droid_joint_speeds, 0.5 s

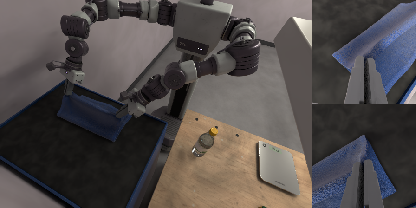R joints 98 54 -100 80 -63 -16 -51, 666 -436 100, 51 -14 -85, -26 -97 0, 5. L joints 98 4 -115 76 -24 -4 -67, 662 -163 103, 44 -59 -68, -81 -59 0, 4. Torso joints 804. Camera 935 97 613, -62 -21 -76, -41 91 9

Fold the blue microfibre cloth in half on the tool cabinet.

[-0.02, 0.07, 0.01, 0.13, -0.03, -0.02, 0.05, 0.96, 0.02, -0.02, 0.00, 0.06, -0.09, 0.00, 0.05, 1.00, 0.000]
